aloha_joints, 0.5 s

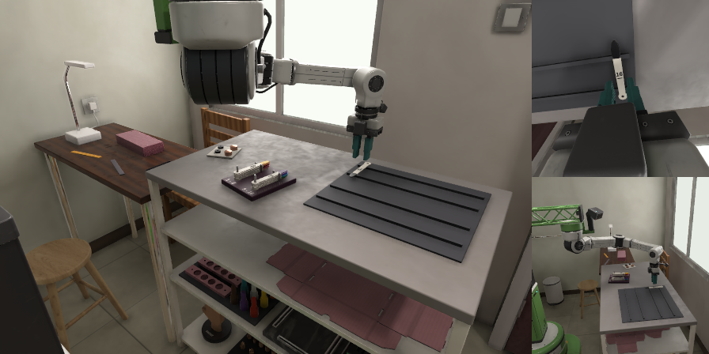R joints -37 82 95 76 -83 -83 138, 878 -39 916, 0 0 -100, -3 100 0, 24. Torso joints 438. Base. Camera -81 -412 1321, 71 56 -44, 61 -79 -1
[-0.647, 1.431, 1.661, 1.334, -1.454, -1.451, 2.416, 0.25, 0.438, 0.000, 0.000, 0.000]

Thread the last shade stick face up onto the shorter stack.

[-0.634, 1.401, 1.675, 1.307, -1.425, -1.427, 2.459, 0.25, 0.438, 0.000, 0.000, 0.000]
